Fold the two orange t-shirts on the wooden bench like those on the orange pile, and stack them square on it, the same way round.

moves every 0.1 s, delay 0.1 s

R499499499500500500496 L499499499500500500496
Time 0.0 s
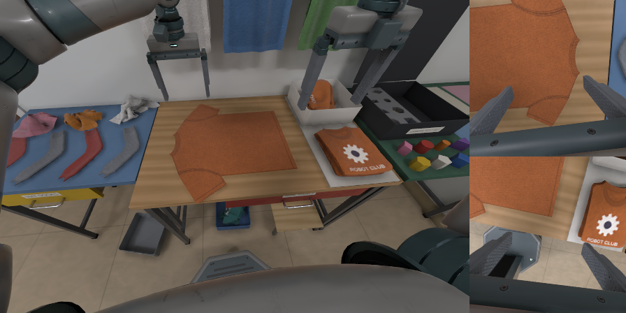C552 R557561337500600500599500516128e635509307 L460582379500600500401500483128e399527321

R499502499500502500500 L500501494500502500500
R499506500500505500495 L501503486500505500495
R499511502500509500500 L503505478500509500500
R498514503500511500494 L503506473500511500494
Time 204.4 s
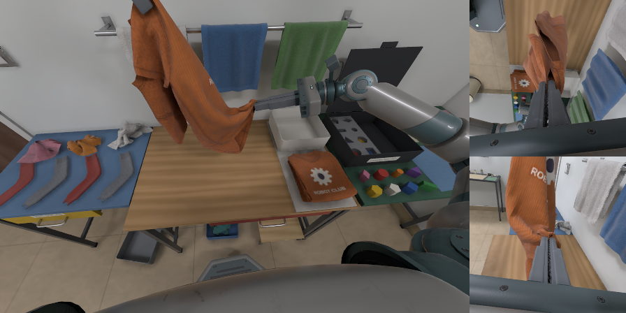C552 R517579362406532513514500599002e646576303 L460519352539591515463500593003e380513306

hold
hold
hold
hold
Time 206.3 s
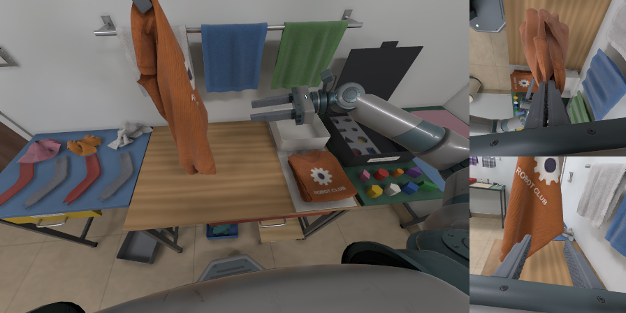C552 R514584362403524510510500599060e645582302 L460519352539591515463500593003e380513305

hold
hold
hold
hold
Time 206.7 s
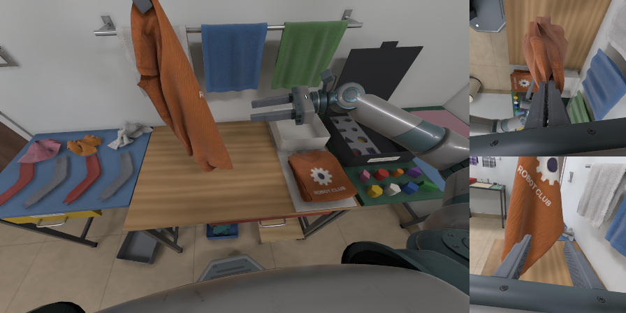C552 R514584362403524510510500599060e645582302 L460519352539591515463500593003e380513306

hold
hold
hold
hold
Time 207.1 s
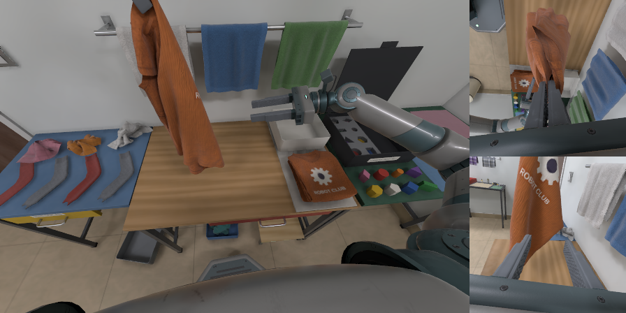C552 R514584362403524510510500599060e645582302 L460519352539591515463500593003e380513306

hold
hold
hold
hold
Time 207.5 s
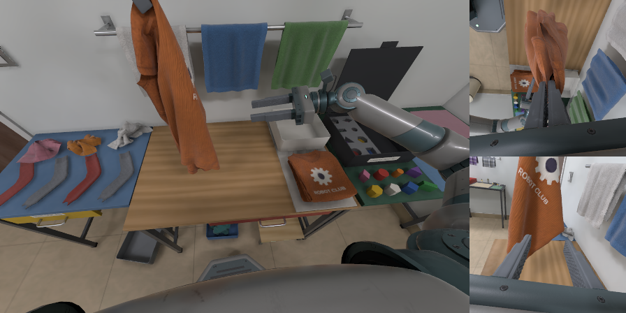C552 R514584362403524510510500599060e645582302 L460519352539591515463500593003e380513305

hold
hold
hold
hold
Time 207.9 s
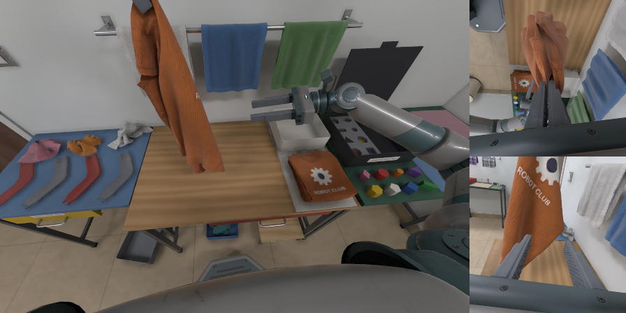C552 R514584362403524510510500599060e645582302 L460519352539591515463500593003e380513306

hold
hold
hold
hold
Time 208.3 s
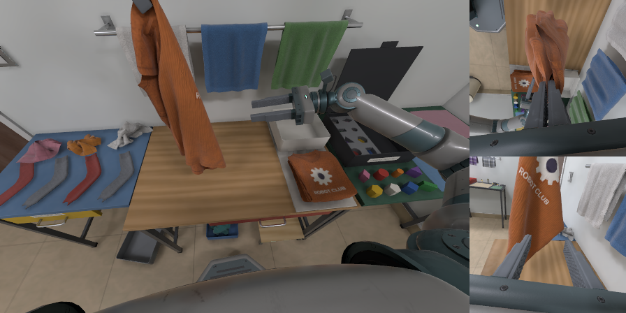C552 R514584362403524510510500599060e645582302 L460519352539591515463500593003e380513305

hold
hold
hold
hold
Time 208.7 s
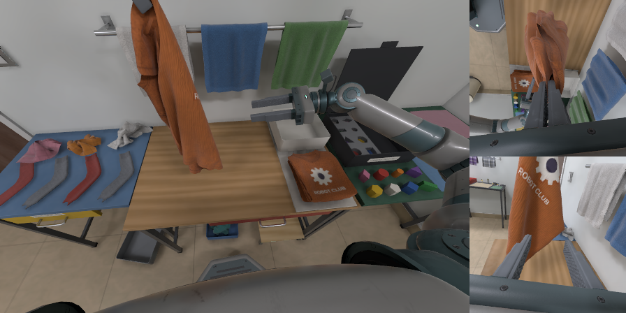C552 R514584362403524510510500599060e645582302 L460519352539591515463500593003e380513305

hold
hold
hold
hold
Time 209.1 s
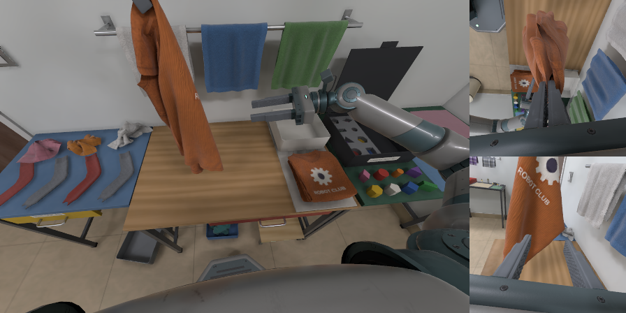C552 R514584362403524510510500599060e645582302 L460519352539591515463500593003e380513305

hold
hold
hold
hold
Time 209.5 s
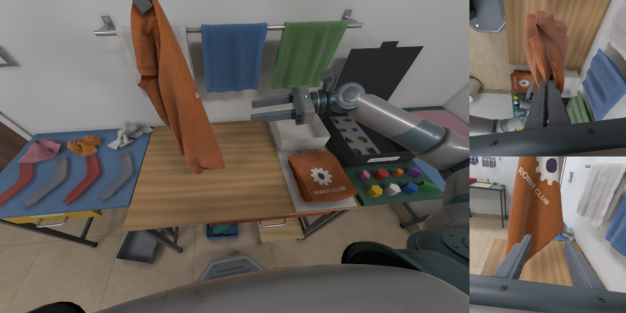C552 R514584362403524510510500599060e645582302 L460519352539591515463500593003e380513305

hold
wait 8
L499499498502503500500
R499498499500499501500 L500499498503506501500e498496497
L500499498504509501500e497493495
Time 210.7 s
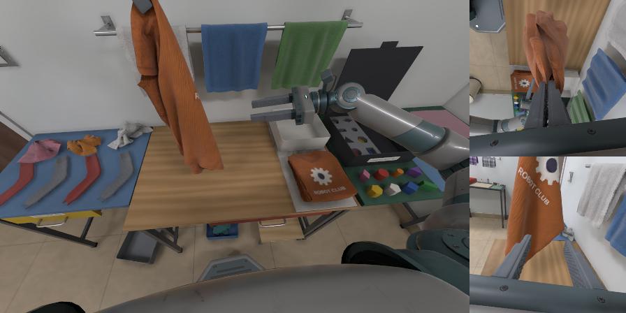C552 R514584362403524510510500600060e645583302 L460519352539591516467498594003e380513305

R499498499500498501500 L500499497504510502500
L500499497505511502500
R499498499500498500500 L500499497505511502500
R498498499500498500500 L500499498506512502500
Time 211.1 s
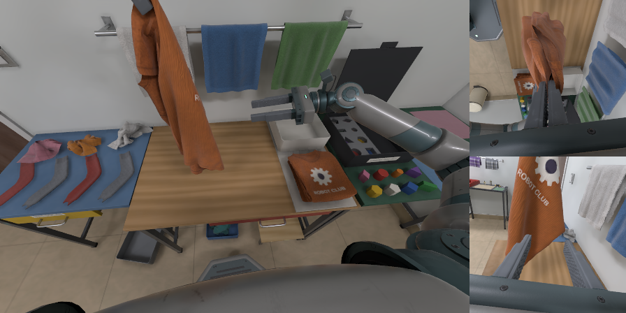C552 R514584362403523508508500600060e644584303 L461520352539591516478493597003e379512304

R498498500500497501500 L500499497506513502500
R498498499 L500499497506515502500e499498498
R499498500500498501500 L500499496507516502500e498493495
R499497499501498501500 L500498497507516502500e498494495
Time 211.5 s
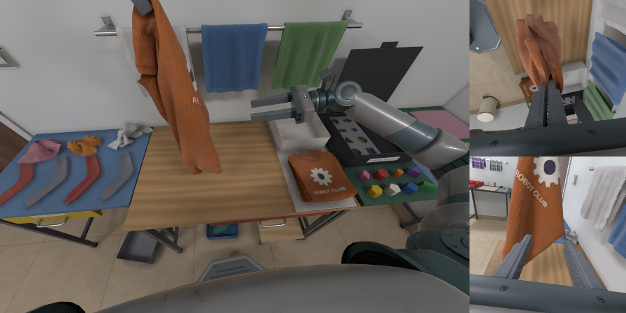C552 R514584362403522505505500600060e643585303 L461520351540591515497485599003e379511304

R499497499500497501497 L500498496508516503500
R498498499500497501500 L501499497508517503500
R498498500500497500500 L501499497508518503500
R498498500500497500500 L501500498508518503500
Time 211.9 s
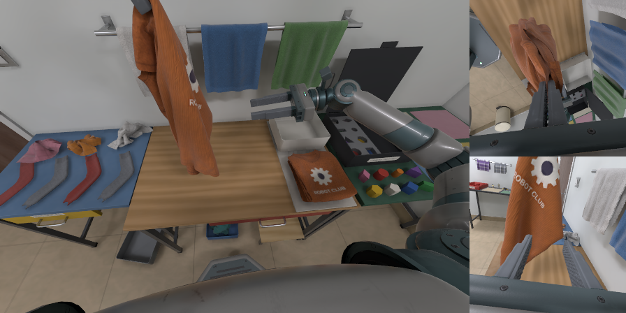C552 R514583362402521502502500600057e641586305 L461519351540591516515477596003e379511304

R498498500500497501500 L500499497508518503500
R499498500500497501500 L500499497508519503500
R499498499500497501500 L501499496508520503500e500499500
R499497500500497501500 L501499496509520503500e498494496
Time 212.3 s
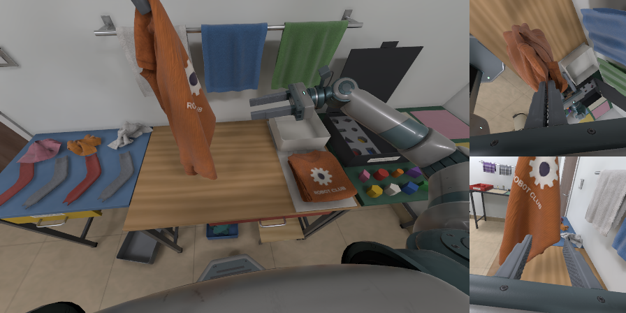C552 R514583363402520498498500600057e639588306 L462519350540591515537469587003e380512305

R498498500500496501500 L501499496509520503500e498495496
R498498500500496501500 L500498496509520503500
R498498499500496501500 L500499497509521503500
R498497500500497501500 L501499498509521504500
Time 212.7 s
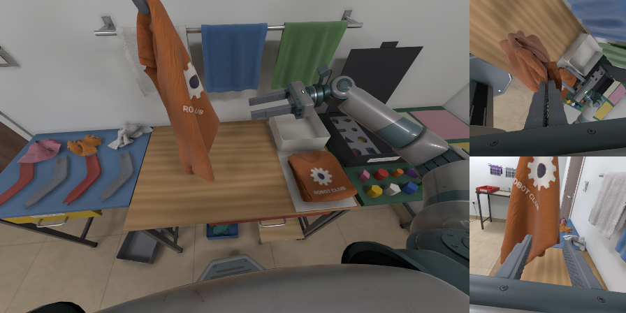C552 R513582363402519494494501600057e637589308 L462519350540590515558462572003e380511304

R498498500500497501500 L501500497510521504500
R498497500500497501500 L501499496510521504500e499497498
R499498499500497501500 L501499496510522503500e498494496
R499497499500496501500 L501498496509522503500e499496497
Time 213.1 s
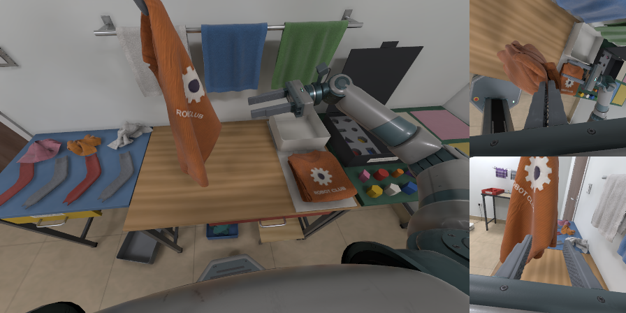C552 R513582364402517490490501600057e635590310 L463519349539591515576458550003e380511304

R498498499500496501497 L501499496509522503500
R498498501500496501500 L501499497509521503500
R498498501500497501500 L501499497510521504500
R499498500500497501500 L501499497510521504500e502502503
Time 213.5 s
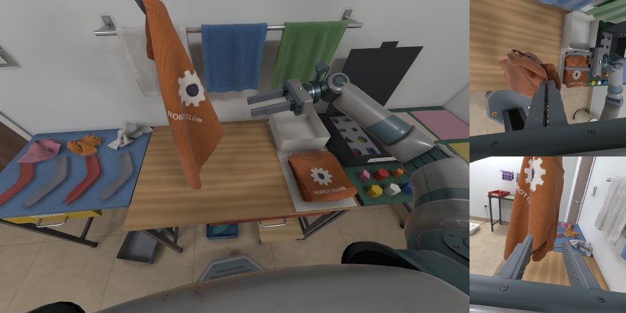C552 R512582364402516486485501599054e633591312 L464519348540590515587458524003e380512305

R499497499500497501500 L501499496510522504500e499496497
R498497499500496501500 L501499496509522503500e499495497
R498497499500496501500 L500499496509521503500
R498498500 L500499497509521503500
